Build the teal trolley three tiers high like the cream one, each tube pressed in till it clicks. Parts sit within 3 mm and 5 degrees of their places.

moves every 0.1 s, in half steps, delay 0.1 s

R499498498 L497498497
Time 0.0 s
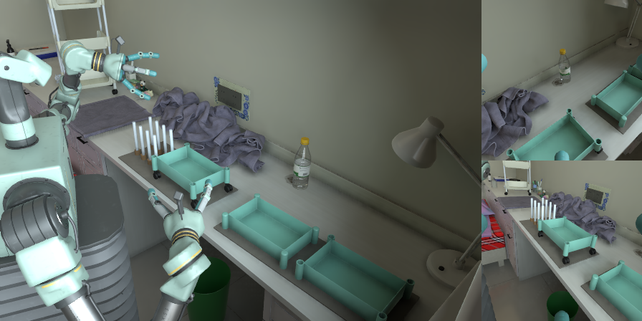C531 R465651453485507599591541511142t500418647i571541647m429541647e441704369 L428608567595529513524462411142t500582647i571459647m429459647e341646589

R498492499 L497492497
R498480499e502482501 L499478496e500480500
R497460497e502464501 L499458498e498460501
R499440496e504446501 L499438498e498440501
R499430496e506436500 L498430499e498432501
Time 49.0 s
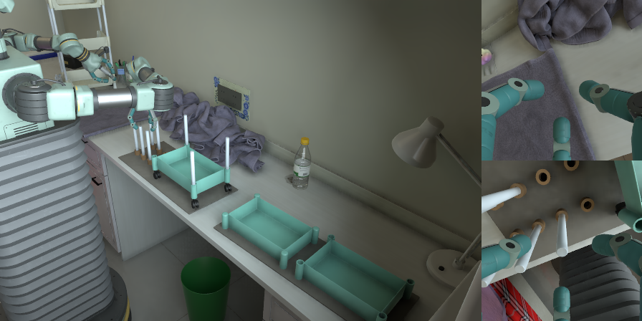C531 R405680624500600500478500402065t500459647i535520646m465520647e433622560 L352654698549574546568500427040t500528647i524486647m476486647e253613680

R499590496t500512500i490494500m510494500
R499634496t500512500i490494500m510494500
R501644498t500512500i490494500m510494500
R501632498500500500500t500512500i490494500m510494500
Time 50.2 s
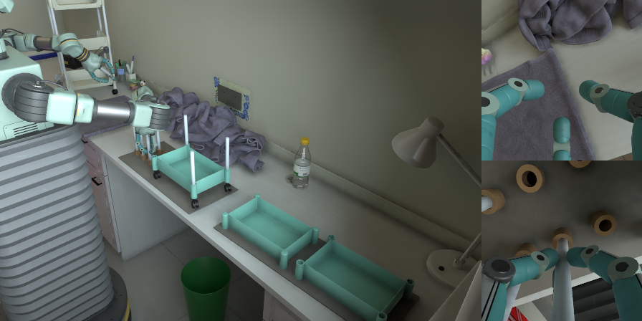C531 R405710625500600500478500402009t500488646i512507646m489506646e429640559 L352654698549574546568500427040t500528647i524486647m476486647e253613680

Ri477487483m523488484
Rt500519489i476486482m524487483
hold
Rt500519488m523487483
hold
Rt500518489i476487483m522488484
hold
R501486496
R501464496
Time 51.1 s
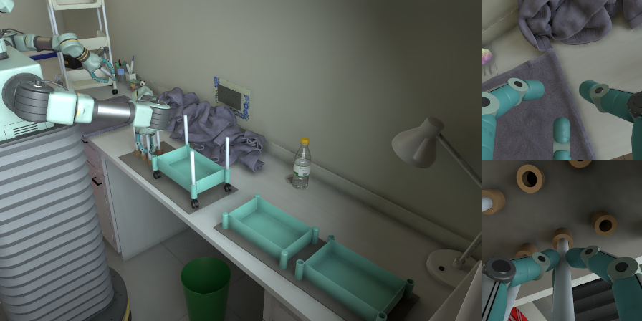C531 R405710625500600500478500402007t500489646i511506646m490505645e429640559 L352654698549574546568500427040t500528647i524486647m476486647e253613680

R502432493e513466500
R503400489t500513493i483491489m516492490e520446498
R507384475500496500500t500512493e528434488
R514380456500492500500e535428471
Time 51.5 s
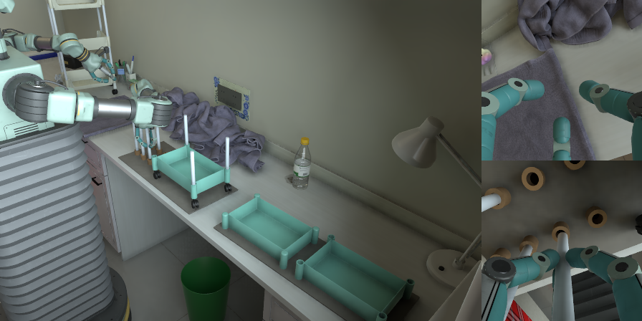C531 R406700624500600500478500402008t500489646i511507646m490506646e431636558 L352655698549574546568500427040t500528647i524486647m476486647e253613680

R522388435500486500500i484491489m516492490
R530398418498484501500
R535412406498482501500t500514492i482490488m517492489
R538432397498482501500t500513493i483491489m516492490
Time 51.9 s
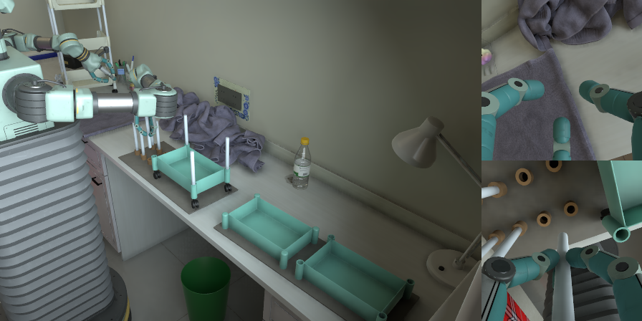C531 R409683615500600500485500401008t500489646i511507646m490506646e437625552 L352654698549574546568500427040t500528647i524486647m476486647e253613680

R537460399500484500500t500515491i481489487m518491488
R533492413500488500500t500513493i483491489m516492490
R521510437500492500500
R512514463
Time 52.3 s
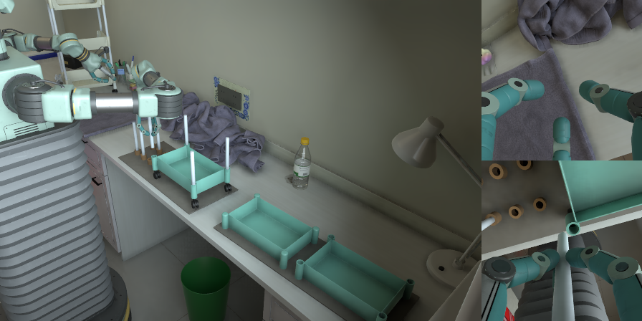C531 R415677600500600500493500400008t500489646i511507646m490506646e443618537 L352654698549574546568500427040t500528647i524486647m476486647e253613680

hold
R501500496498498501500
R499498498
hold
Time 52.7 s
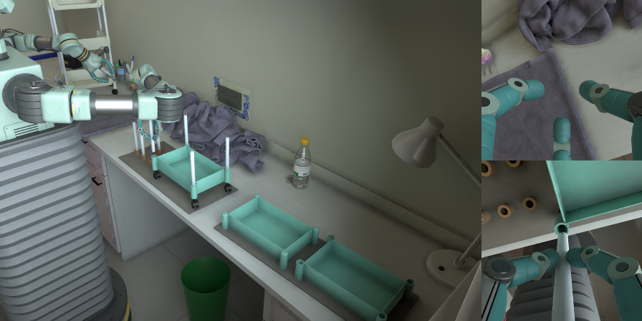C531 R416679597500600499495499400008t500489646i511507646m490506646e444619533 L352655698549574546568500427040t500528647i524486647m476486647e253613680

hold
R501518498502500499500
R501538498504500501500
R501548498
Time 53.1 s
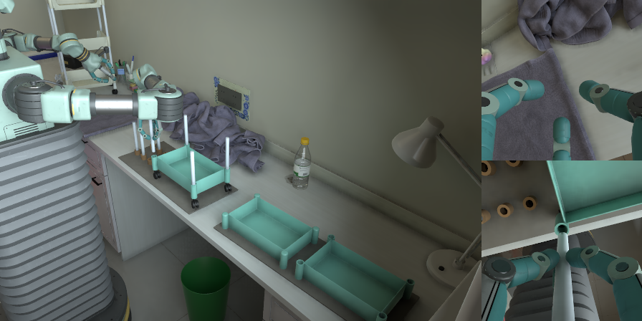C531 R416681598500600500495500400008t500489646i511507646m490506646e444620533 L352654698549574546568500427040t500528647i524486647m476486647e253613680

R499540496
R499524498
R499512496
hold
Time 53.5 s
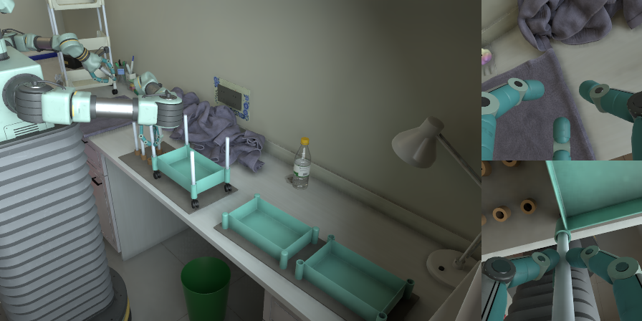C531 R416686597500600501495501400008t500489646i511507646m490506646e444624532 L352654698549574546568500427040t500528647i524486647m476486647e253613680

hold
hold
R499510498
R499524498
R499536498
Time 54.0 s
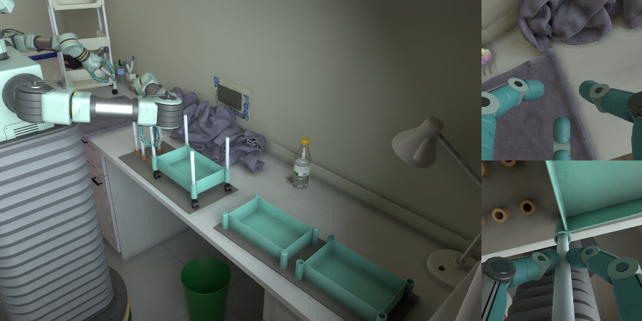C531 R416687597500600501495501400008t500489646i511507646m490506646e444624532 L352654698549574546568500427040t500528647i524486647m476486647e253613680

R499538498
R499534496
R499528496i483492490m516493491
R499530496t500515491i481490487m518492488
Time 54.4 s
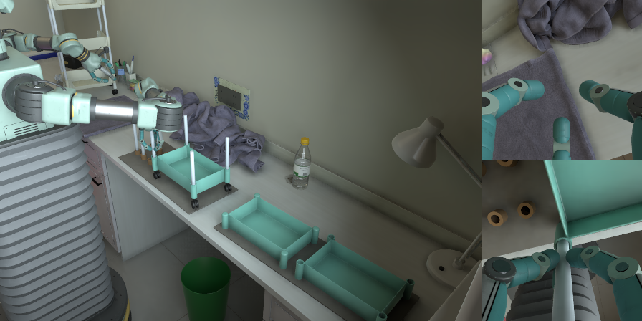C531 R416691598500600501495501400008t500489646i511507646m490506646e443627532 L352654698549574546568500427040t500528647i524486647m476486647e253613680

R501532496t500516490i479487485m520488485
R501532496498500501500t500517489i477486483m522487483
Rt500518489i476485482m523486482
Rt500520488i474484480m525485481
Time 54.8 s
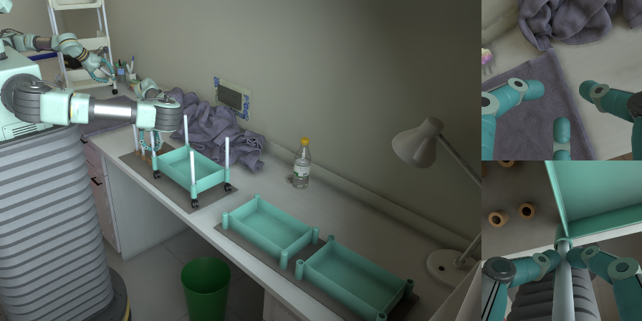C531 R416692598500600502495502400007t500490645i511507646m490506645e443628533 L351654697549574546568500427040t500528647i524486647m476486647e254613680

Rt500520487i473484479m526485480
hold
hold
R499530490
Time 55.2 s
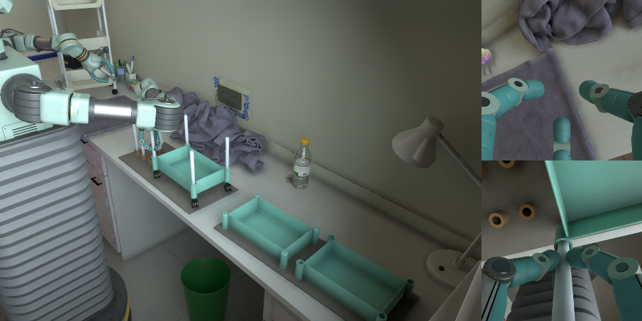C531 R416692598500600502495502400007t500490645i511507646m490506645e443628533 L352654698549574546568500427040t500528647i524486647m476486647e254613680

hold
R499526490t500515492i480488487m519489487 L505498496
R499510490t500504498i494496497m506497497 L511496488500498500500
R499492490t500499500i501500500m499500500 L519496480500496500500
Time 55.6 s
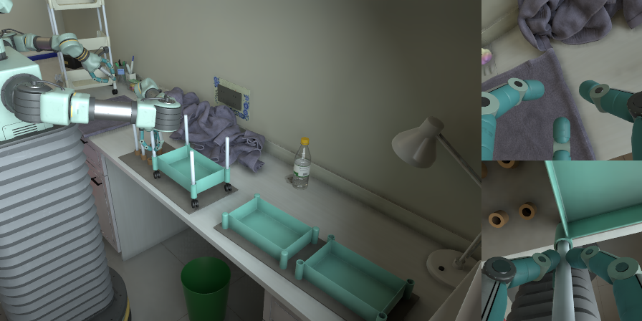C531 R416692598500600501495501400008t500489646i511507646m490506645e443627533 L352654697549574546568500427040t500528647i524486647m476486647e254613680

R500480492t500498500i502501500m498501500 L530494468500494500500
R498466494t500497500i502502500m497502500 L540492459500494500500
R496442495t500496499i503502499m497502499 L547492448500492500500
R497418497t500486500i511506500m489507500 L550490443500490500500
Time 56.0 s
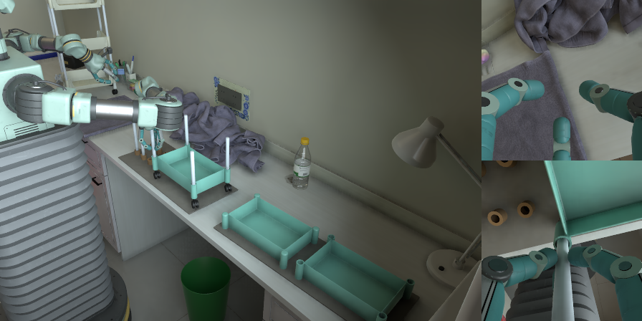C531 R416689598500600501495500400013t500486646i513508646m487507646e443626532 L357654694548574547570500429040t500528647i524486647m476486647e259613682

R497392497m490506501 L554492442500490500500
R499374496t500490501m491505501 L556492442500490500500
R499372498 L558494443501490502500
R501384498e503444503 L558492443501490502500e605476502
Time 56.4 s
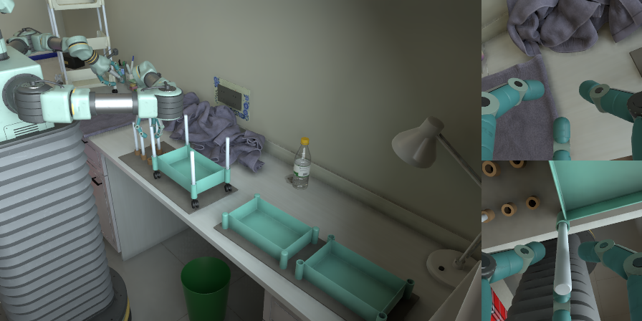C531 R416673598500600501495501400037t500473646i523513646m477513646e444617533 L365653685545574549574500432040t500528647i524486647m476486647e272612684

R510408499501494498500e499446502 L556492444498490501500e607466495
R521430502504488493500 L556492442498490501500e600456493
R537454506507478488500 L554492442498490501500e602458486
R550470508509468483500 L556492442500490500500e603462482
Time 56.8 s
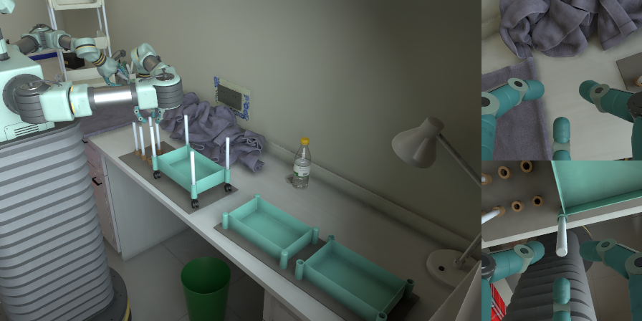C531 R418659598502600502498502400039t500473646i524514646m476514646e445607533 L374653677542575551577500436040t500528647i524486647m476486647e288608684

R562482511512462478500 L556494442500490500500e600466479
R568486511513458475500 L556494442500490500500e600466472
R570486512513458475500 L556492442500490500500e600464466
R570486512514458477500 L554492442498490501500e597458461
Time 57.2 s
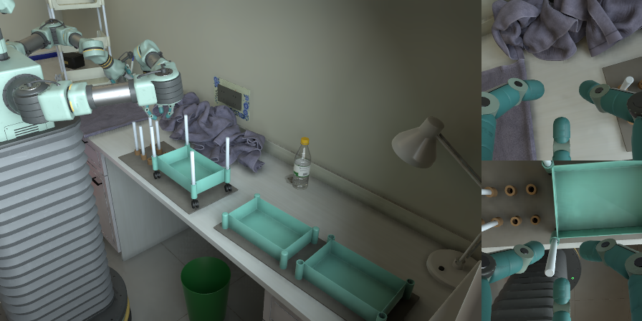C531 R428656600512599510518507402039t500473646i524514646m476514646e445603529 L383652668539575553581500441040t500528647i524486647m476486647e304601681

R570486512514458477500 L554492444498490501500e593454456
R570488512516458476500 L554492444498490501500e590458452
R570488512515458475500 L554492444500490500500e587462449
R569488513515458475500 L554492444500490500500e585462443
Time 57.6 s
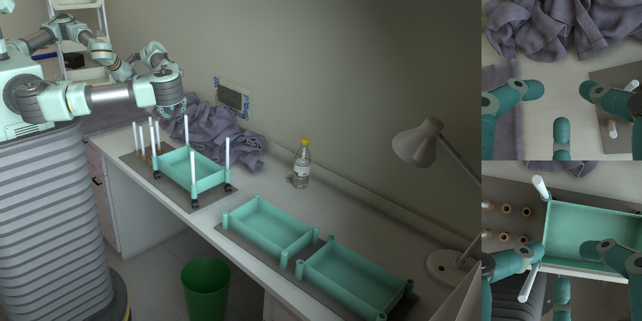C531 R441654603521595523544511411039t500473646i524514646m476514646e446602522 L393651659535576555584500446040t500528647i524486647m476486647e322593673

R569488513513458475500 L554494444500490500500e582462440
R569488513513458475500 L554492444500490500500e579464437
R569486513513458475500 L554494444498490501500e574466434
R570486512514458477500 L554492444498490501500e573470430
